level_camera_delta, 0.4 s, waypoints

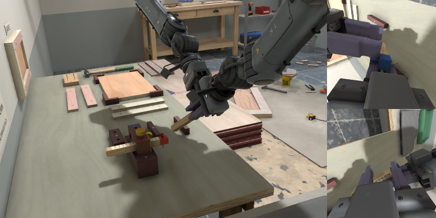R 103 348 850, 22 70 -68, 23 -71 -66, 45. L 63 355 814, -46 69 56, 22 70 -68, 17. Base. Camera 482, -2 38 92, 100 6 0

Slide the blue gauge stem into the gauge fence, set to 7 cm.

R499501498501500500501 L499494509502500499483 B500500500
